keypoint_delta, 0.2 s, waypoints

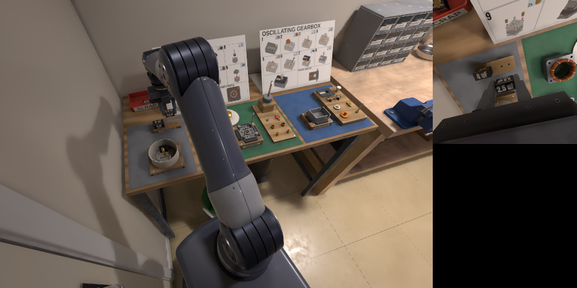R -198 573 607, 1 100 0, 95 -1 30, 37. Base. Camera 677, 0 80 60, 100 0 0

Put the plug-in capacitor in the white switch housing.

R500490460508500502492500498 B501500500
